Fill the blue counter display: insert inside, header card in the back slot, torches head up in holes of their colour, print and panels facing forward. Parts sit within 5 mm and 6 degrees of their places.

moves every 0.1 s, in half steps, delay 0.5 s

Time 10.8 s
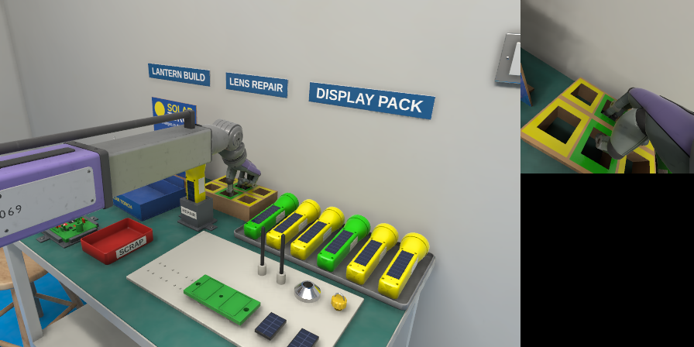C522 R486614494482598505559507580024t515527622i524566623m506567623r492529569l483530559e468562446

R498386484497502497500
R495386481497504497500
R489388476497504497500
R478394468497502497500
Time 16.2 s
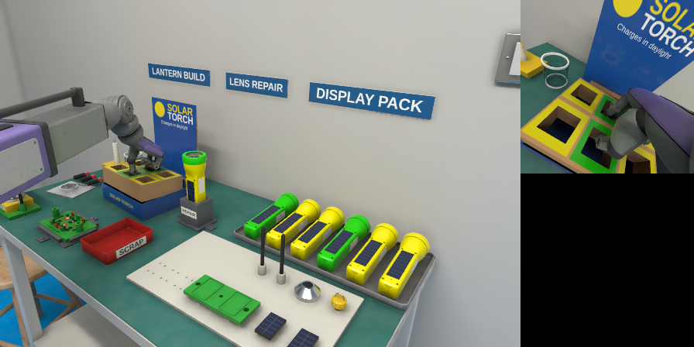C522 R418602496477597503564512576024t516527622i524566623m506567623r492528565l483531557e410551445

R499510498
R499508498
R501508497
R501508497
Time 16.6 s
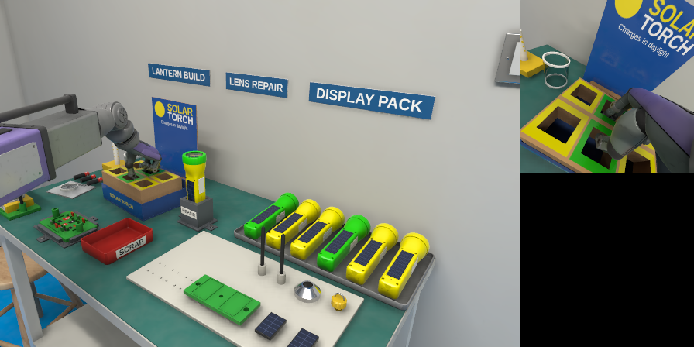C522 R417604495482598509565505576024t516527622i524566623m506567623r492528565l483531557e407554442

R501510497
R499510498
R501510497
R501508497
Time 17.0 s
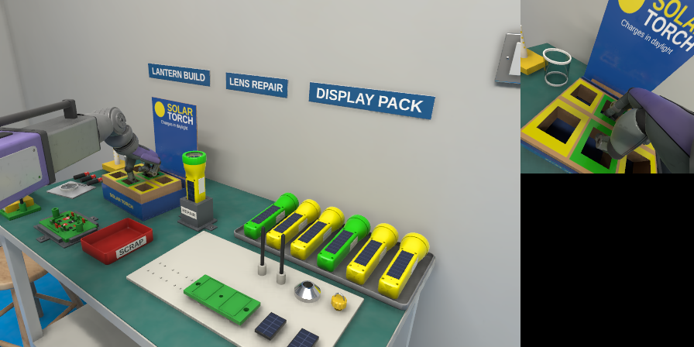C522 R417607495483598510565504576024t516527622i524566623m506567623r492528565l483531557e407557441

R501508497
R499506498
R500506500
R502504499
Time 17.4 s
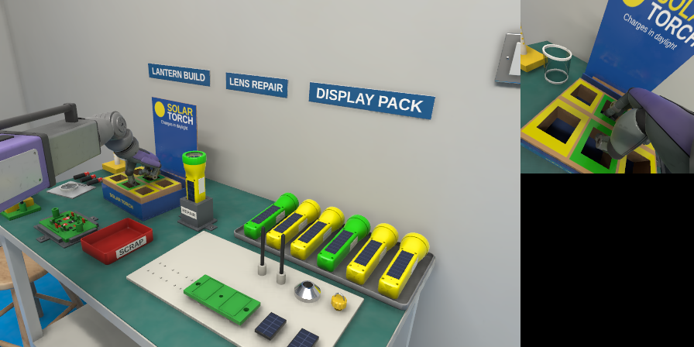C522 R417609495483598510565504576024t516527622i524566623m506567623r492528565l483531557e407559441

R501504497
hold
hold
hold
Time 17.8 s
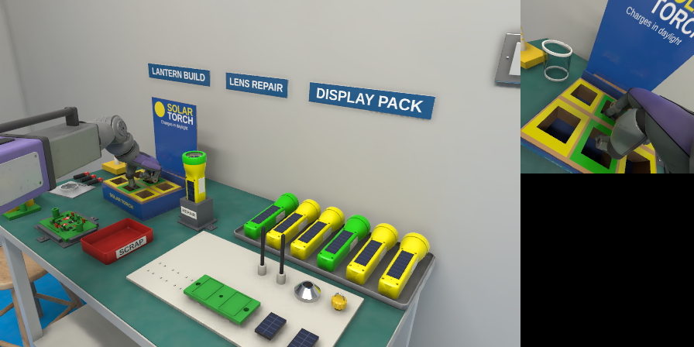C522 R417612495483598510565504576024t516527622i524566623m506567623r492528565l483531557e407561441

Rt501508498i500495499m500496499l501500500
Rt500502500i500499500m500499500r500500499l501500500
Rt500499500i500501500m500501500r500500501l500500501
Rr500500501l500500501
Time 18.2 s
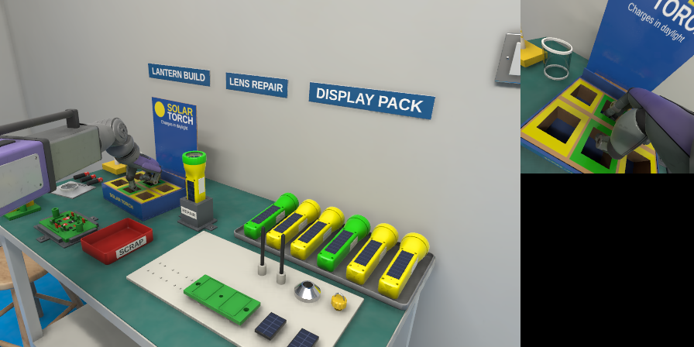C522 R417613495483598510565504576025t516527622i524566623m506567623r492528565l483531557e407562441

Rt500499500i500501500m500501500r499500500
Rr500500499
Rt500496500i500503500m500504500
Rt500495500i499507500m500505500r500500503l500501504
R501490497t500496500i500506500r499501506l500500505
R501474497t500499500i500503499l499501509
R502452499l500500505
R503428501r500501503
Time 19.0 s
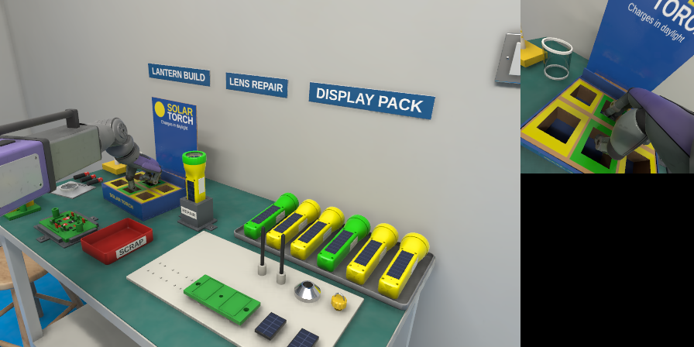C522 R417613495483598510565504576029t515525622i524568624m506569623r492528566l483531557e407562441

R506408506r500501503l500501502
R514396514503498501500i500499500r500501503l500501502
R520392520t500504500i500498500m500496500r500501504l500501506
R526392525503498501500t500505500i500494500m500494500
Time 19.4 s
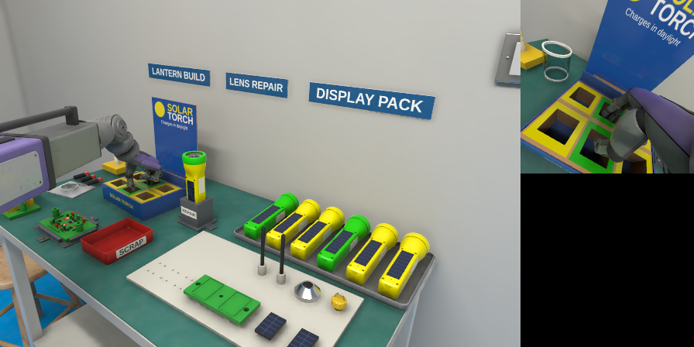C522 R417610495483598510565504576038t515521622i524574623m506573623r491529572l482531564e407560441

R529394528503498501500t500505500i500494500m500494500
R530394530503498501500t500505500m500494500
R532394531503498501500t500504500i500496500
R533396533503496503500t499504500i500496500r500500499
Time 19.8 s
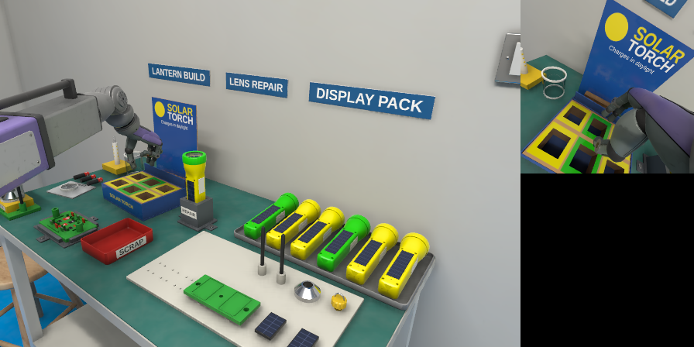C522 R419591497482598511564503577037t515521622i524574623m506573623r491530576l482532567e408546443

R536398536503496503500t500504499i500498500m500497499r500500498l500500499
R540400541503496503500t500501500m500500499r500500499l500501500
R545414548t500501500i500499500l500500501
R547438553503498501500m500501500l500500501
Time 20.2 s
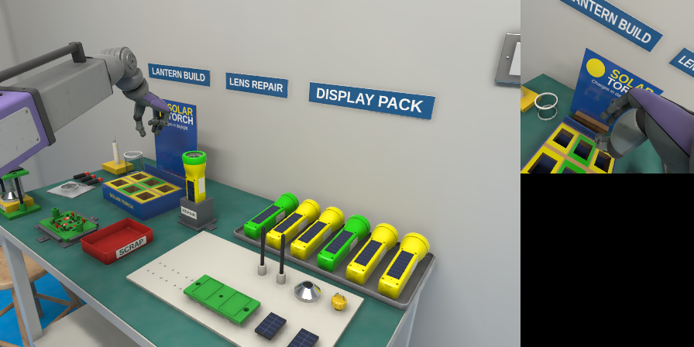C522 R425569503482598512563503578024t516528622i524567623m506565623r491531579l482532570e414527448

R540466552503498501500
R526500542503498501500
R511520526503498501500
R502526512
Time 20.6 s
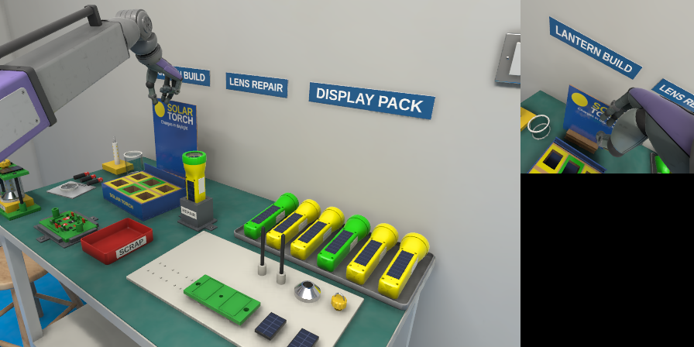C522 R432549512479597513561503579018t515531622i524565623m506563622r491531578l482532570e422509456

R499518503
hold
hold
hold
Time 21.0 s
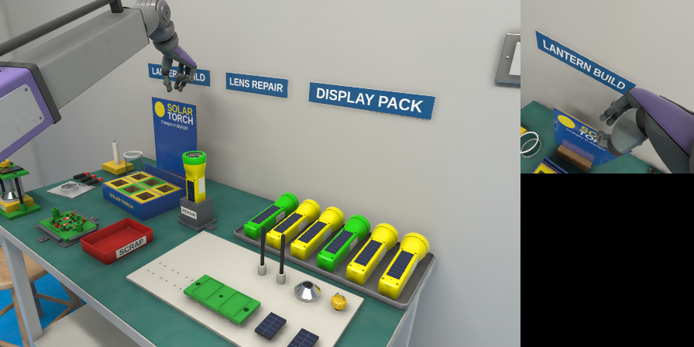C522 R439545522478597513559503580018t515531622i524564623m506564623r491531578l482532570e430503467

R497510497
R494524500
R491536503
R491538503t500502500i500499500m500499500
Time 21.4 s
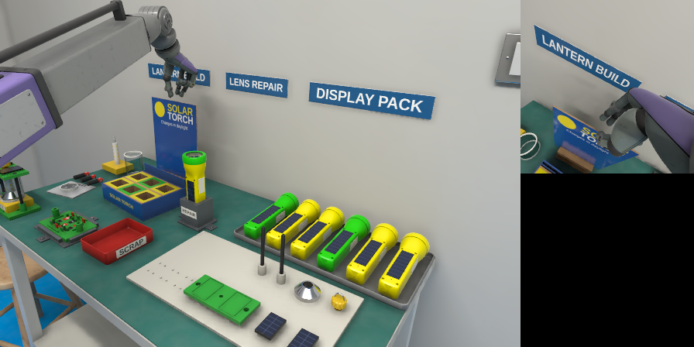C522 R439548523478597513559502581018t515531622i524564623m506564623r491531578l482532570e430507468

R492532501t500505500i500496499m500496500
R494522500i500496499
R497508499t500502499i500499500m499500500
Rt500505498i499498500m500499499r500500497l501500499
Rt499500500i500501500m500498500r500500499l501500500
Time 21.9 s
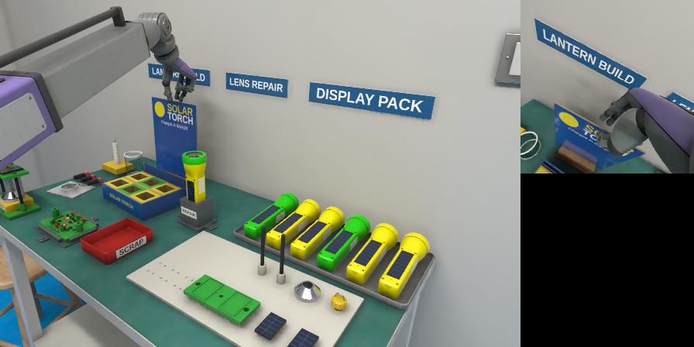C522 R438553524478597513559502581018t515531622i524564623m506564623r491531578l482532570e429511469

Rt500502501i500498500m500496501
Ri500496499m500497501r500500501
Rt500503500m500496500
Rt500504500i500496499m500495500
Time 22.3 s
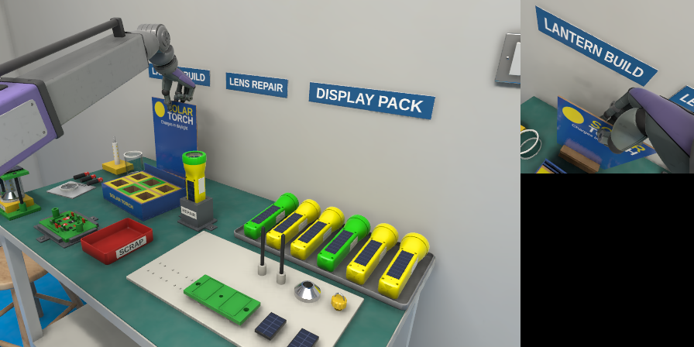C522 R437558525478597513559502581010t515536622i524560622m506561623r491531578l482532570e428515469

Rt500504500m500495500
Rt500499500i500498500m500499500
Rt500501499i500501500m500498499
Rt500506498i500499500m500496498r500500498
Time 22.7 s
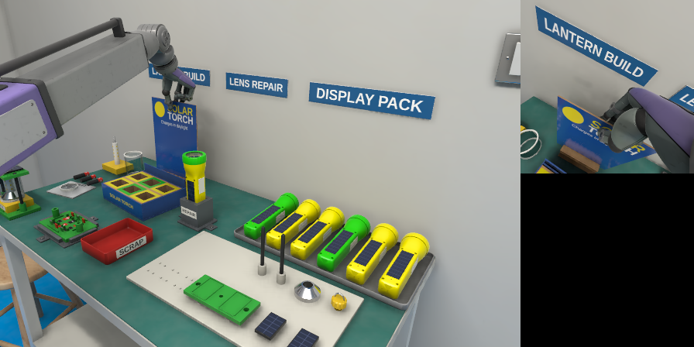C522 R437558525478597513559502581005t515538622i524558622m506558623r491531578l482532570e428515469

Rt501512496i499497499m500494498r500499496l501500497
Rt501514495i499495499m499493497l501499496
Rt501512495r500499496l502499496
Ri499495498m499492496r500499496l502499496
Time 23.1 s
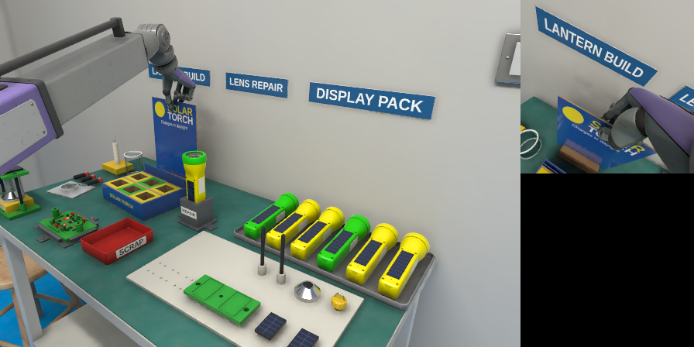C522 R437558525478597513559502581001t515539623i524555621m506555624r492531578l482532570e428515469

Rr500499496l501500496
Rr500499496l501499496
Rr500499496l501499496
R501488497r500499496
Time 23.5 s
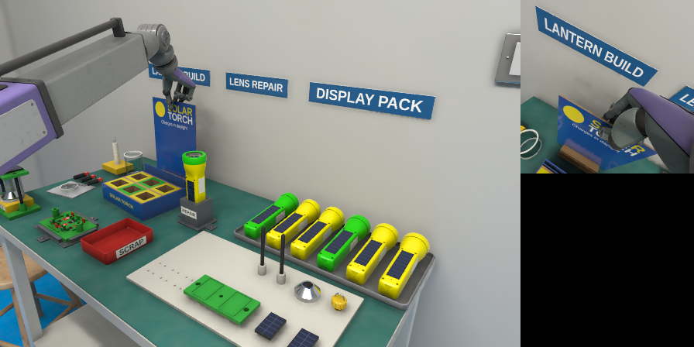C522 R437558525478597513559502581000t515541622i523555621m507554624r492531576l482532567e428515469

R501474497r500499496l500500498
R501458497r500499496
R501446497
R501438496r500500497l500501499
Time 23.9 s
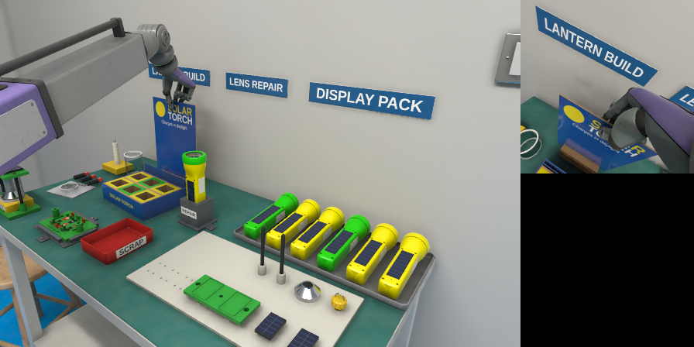C522 R437558525478597513559502581000t515541622i523555621m506554623r492529572l484531562e428515469

R500434494
R493440479
R481448454503502501500i499495499r500501497
R470464430503502503500
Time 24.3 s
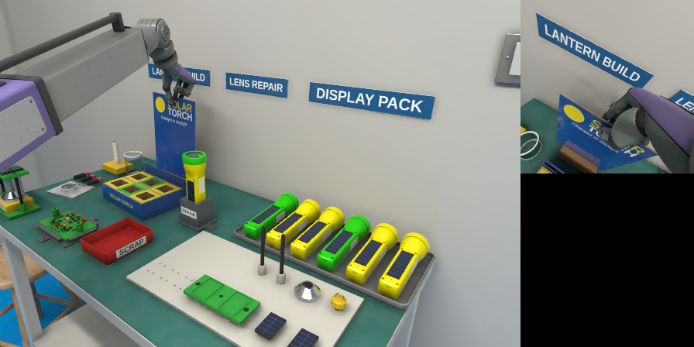C522 R437554525478597514559502581000t515541622i523555621m506554623r492528568l484530559e428512469

R463478416505502502500
R468502424505500502500
R477522442504500501500
R490532465504500501500
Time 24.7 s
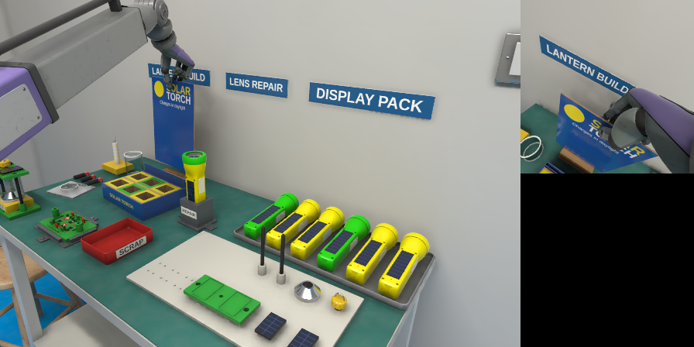C522 R437543524478597514559502581000t515541622i523555621m506554623r492528566l483531557e428501469

R496528484
R500518494
R501506497
hold
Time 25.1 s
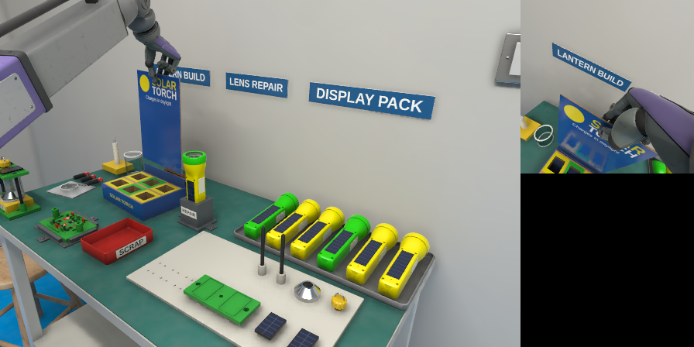C522 R430537509477596517560500580000t515541622i523555621m506554623r492529564l483531557e422499453

hold
hold
R502498499502498499500
R505498502506496498500
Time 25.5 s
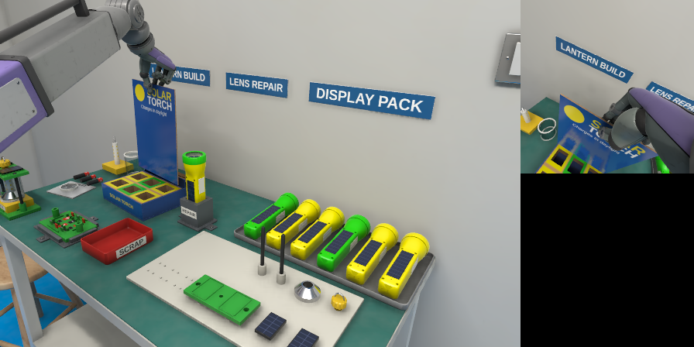C522 R428543505477595519560499580000t515540622i523555621m506554623r492529564l483531557e420505447

R505500502507496495500
R505502502507498495500
R503504501
R502506499
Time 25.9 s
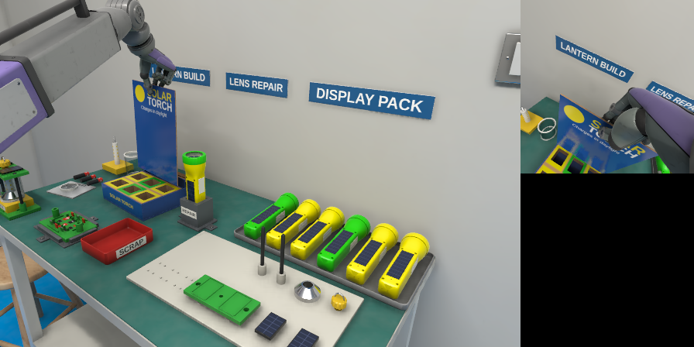C522 R428543505477595519560499580000t515540622i523555621m506553623r492529564l483531557e421505447

R501508497502500499500
R501508497
R503508497500502500500
R504506494500504500500
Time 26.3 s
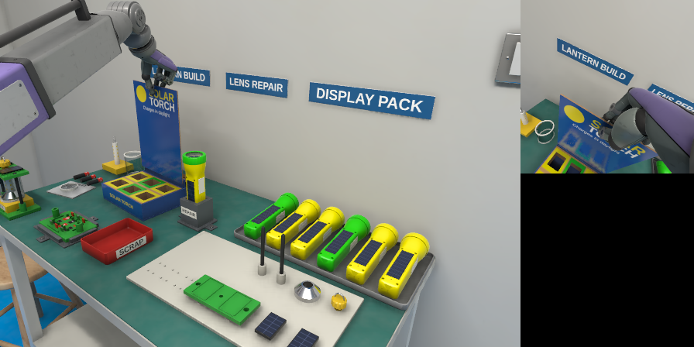C522 R429544506479595522558494581000t515540622i523555621m506553623r492529564l483531557e421507447

R506504494500504500500
R508500493499504498500
R507500495497504499500
R499502498497502499500
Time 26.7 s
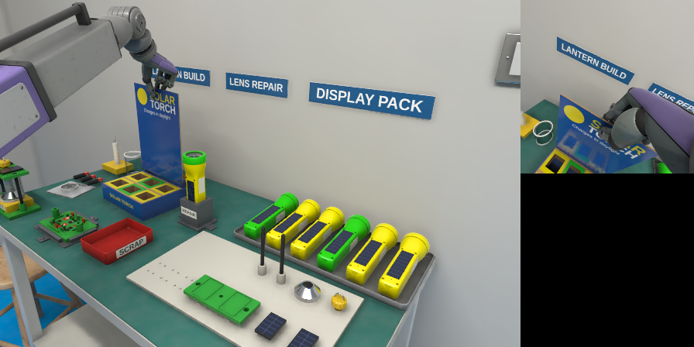C522 R430546506479595523558493581000t515540622i523555621m506553623r492529564l483531557e421509446

R496504501497500497500
R494506502
R494506502499500496500
R496506501499500498500
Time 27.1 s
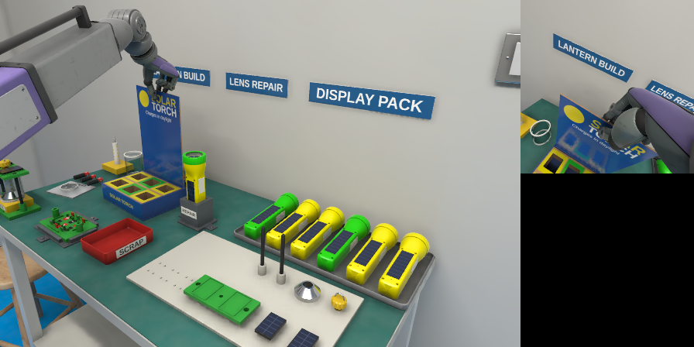C522 R431547506480595523560493579000t515540622i523555621m506553623r492529564l483531557e421510446

R496506501498498501500
R496508501
R498508501496498501500
R498508501
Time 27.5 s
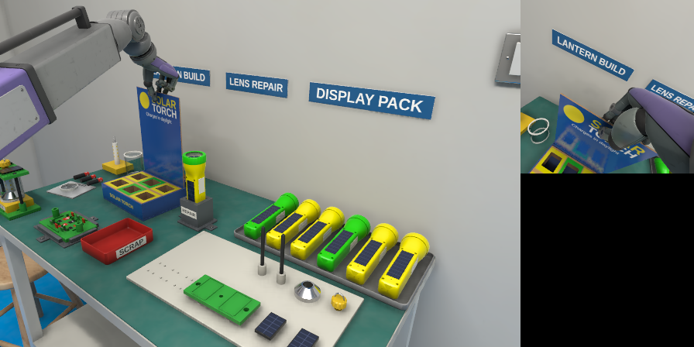C522 R430549506482596521561494579000t515540622i523555621m506553623r492529564l483531557e420511448

R499508503
R498508501499500503500
R499508498
R501510497
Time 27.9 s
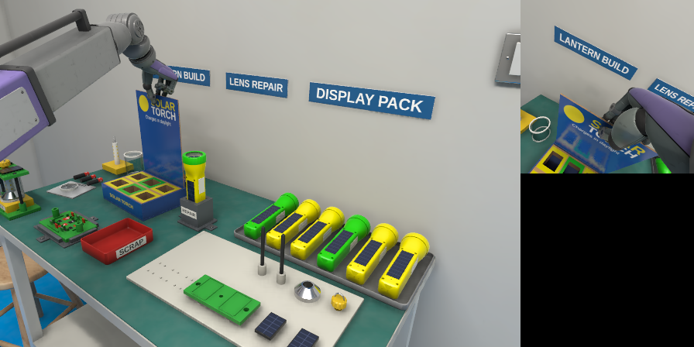C522 R429551507482596520560495580000t515540622i523555621m506553623r492529564l483531557e419512449

R501510497
R499508498
R499508498
R501508497
